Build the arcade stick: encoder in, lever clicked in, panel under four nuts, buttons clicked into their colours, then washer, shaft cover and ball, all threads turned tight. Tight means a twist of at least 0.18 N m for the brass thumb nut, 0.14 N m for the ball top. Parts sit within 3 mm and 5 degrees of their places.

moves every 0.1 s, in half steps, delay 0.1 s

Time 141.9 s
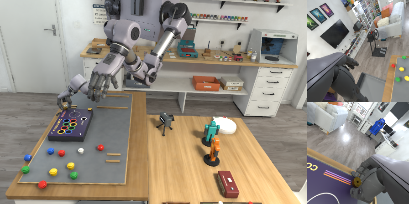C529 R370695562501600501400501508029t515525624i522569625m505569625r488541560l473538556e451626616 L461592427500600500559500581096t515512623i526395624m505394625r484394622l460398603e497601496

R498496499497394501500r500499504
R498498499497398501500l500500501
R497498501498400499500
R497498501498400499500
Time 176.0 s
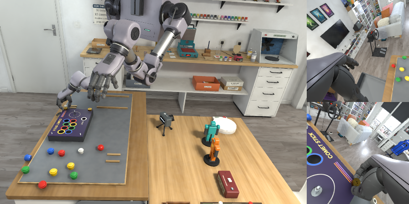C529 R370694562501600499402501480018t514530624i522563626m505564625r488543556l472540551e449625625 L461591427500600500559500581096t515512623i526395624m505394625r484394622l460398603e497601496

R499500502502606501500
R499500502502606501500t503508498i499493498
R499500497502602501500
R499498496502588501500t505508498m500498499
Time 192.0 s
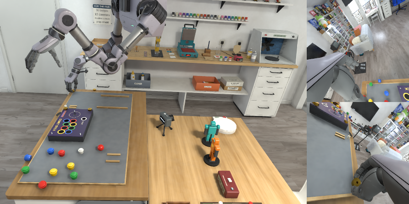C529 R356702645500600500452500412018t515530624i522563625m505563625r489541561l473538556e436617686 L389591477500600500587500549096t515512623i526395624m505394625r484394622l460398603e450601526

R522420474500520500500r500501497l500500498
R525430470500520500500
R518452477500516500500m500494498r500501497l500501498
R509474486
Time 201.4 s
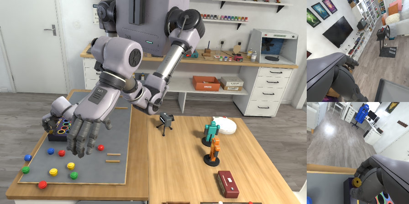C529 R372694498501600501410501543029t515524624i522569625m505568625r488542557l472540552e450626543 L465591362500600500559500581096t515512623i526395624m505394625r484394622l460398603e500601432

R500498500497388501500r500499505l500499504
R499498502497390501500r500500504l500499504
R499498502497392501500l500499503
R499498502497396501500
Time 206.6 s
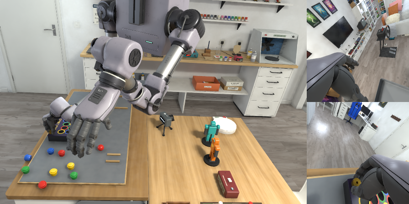C529 R372694498500600499428501570018t515530624i522562625m505563625r488542556l472540551e447626537 L465592362500600500559500581096t515512623i526395624m505394625r484394622l460398603e500601432

R502500501503602499500t502513496i499493498m500493497r500500501
R500498500503572499500t502516495i499491497m500491496
R502498501501528498500m500492497
R502498501501506498500m500491497r500501500
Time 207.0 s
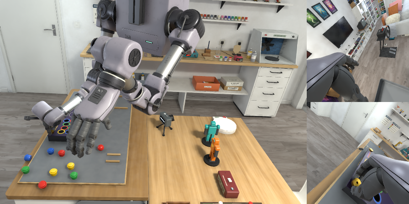C529 R372694498499600500489500599017t515530624i522562625m505563625r488542556l472540551e434623524 L465591362500600500559500581096t515512623i526395624m505394625r484394622l460398603e500601432

Rt502517495
Rt501514496i499493498m500493497
Rt500506499i500497500m500497499
R503500499500496500500t500499500i500501500m500500499r500499500
R503500499500462500500m500501500
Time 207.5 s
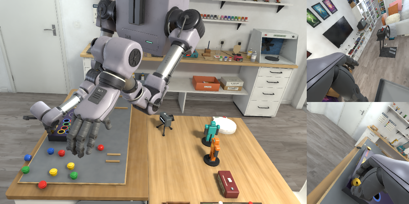C529 R372694498500600500492500600018t515529624i522562626m505563625r488543556l472540551e433622523 L465591362500600500559500581096t515512623i526395624m505394625r484394622l460398603e500601432

R503500499498420499500t500499500
R502500501500396500500i500501500m500501500
R500500500500390500500t500498500i500501500m500502500
R501500498500392500500t500496500i500503500m500504500
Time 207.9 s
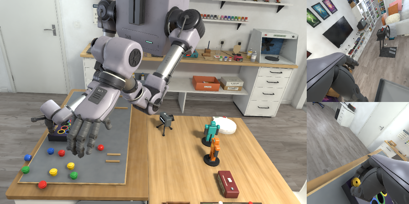C529 R372694498501600500438500578022t515528624i522565626m505564625r488542556l472540551e446626535 L465592362500600500559500581096t515512623i526395624m505394625r484394622l460398603e500601432

R502500501499392502500t500497500
R501500503497390501500i500503500m500503500r500499502l500499502
R499498502497390501500r500499505l500499504
R500498500497388501500r500499505l500499504
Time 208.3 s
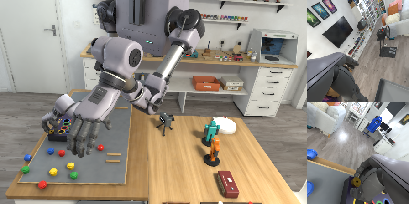C529 R373694498501600501402501520028t515525624i522568626m505568625r488542557l472540552e452626549 L465592362500600500559500581096t515512623i526395624m505394625r484394622l460398603e500601432

R500498500497390501500r500499506l500499504
R499498502497390501500r500499505l500499504
R497496501497396501500l500499503
R497496501497394501500l500499502
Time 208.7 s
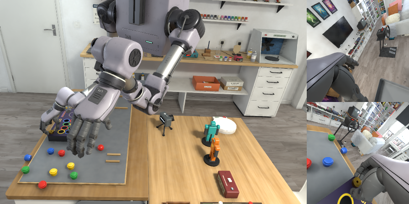C529 R373694498501600501418501443030t515524624i522569626m505569625r489540564l473539557e448623567 L465592362500600500559500581096t515512623i526395624m505394625r484394622l460398603e500601432

R498498499498396499500r500500501
R498498499498394499500
R498496499498390499500
R497496501498390499500
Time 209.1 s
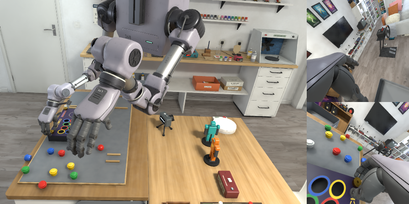C529 R373694498499600501491501400030t515524624i522569626m505569625r489540566l473538559e425617574 L465592362500600500559500581096t515512623i526395624m505394625r484394622l460398603e500601432

R498496499499390497500
R499498497499390497500
R497498497501390498500
R496498499501388498500
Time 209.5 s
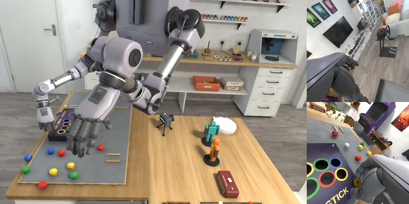C529 R372694499499600500566500425030t515524624i522569626m505569625r489540566l473538559e412617557 L465592362500600500559500581096t515512623i526395624m505394625r484394622l460398603e500601432

R499498497501388498500
R501498498501388498500
R501498498502392501500
R499498497502418501500
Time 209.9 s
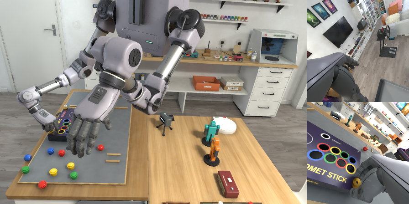C529 R372694498500600499599500487030t515524624i522569626m505569625r489540566l473538559e409616539 L465591362500600500559500581096t515512623i526395624m505394625r484394622l460398603e500601432

R501498498503460499500
R499498502
hold
Ri500498500m500499500
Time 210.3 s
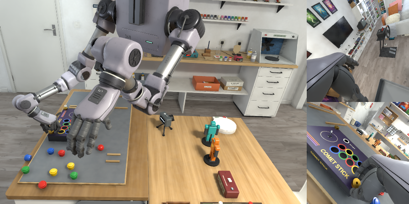C529 R372694498500600500597500524030t515524624i522569626m505569625r489540566l473538559e410615528 L465592362500600500559500581096t515512623i526395624m505394625r484394622l460398603e500601432

Rt500504500i500495500m500496500
R500502500t500505500i499494500m500495500
R500502500500502500500m500495500
Rt499500500m500499500
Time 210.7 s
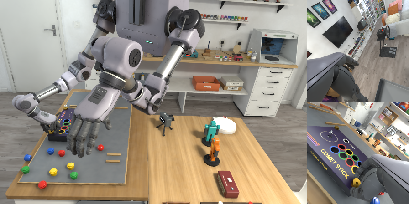C529 R372694498500600500597500524023t515527624i522565626m505566625r489540566l473538559e410615528 L465592362500600500559500581096t515512623i526395624m505394625r484394622l460398603e500601432

Rt501515495i499491497m500494497r500500498l500500499
R500500500500502500500t502522493i499489496m500491496r500500497l500500497
Rt502515495i499492497m500494497r500500497
R500500500500502500500t502517495i499491497m500494497r500500497l500500498
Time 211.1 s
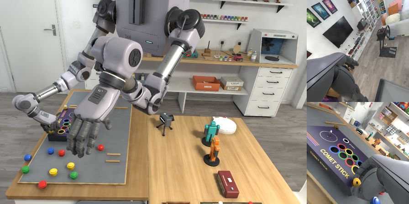C529 R372694498500600500597500523018t515530624i522562625m505563624r489540564l473538558e410615528 L465592362500600500559500581096t515512623i526395624m505394625r484394622l460398603e500601432

R500500500500530500500t502519494i499490497m500493497r500500497l500500498
R500500500499572502500t502521493i499489496m500492497r500500497l500500498
R500500500499598502500t502522493i499488496m500490497r500500497l500500498
R500500500498606499500t503524492i499487496m500489496r500501497l500501498
